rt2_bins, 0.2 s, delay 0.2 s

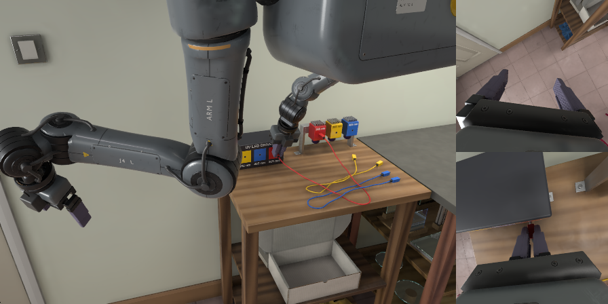R 570 -234 67, 40 -2 -92, -20 -98 -7, 12. L 335 483 203, 37 -20 -91, -75 -64 -16, 94. Base. Camera -403 440 663, 80 -39 -45, -45 -89 -2

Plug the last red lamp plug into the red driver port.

0 128 128 128 128 128 128 255 128 128 128 128 128 128 0 128 128 128
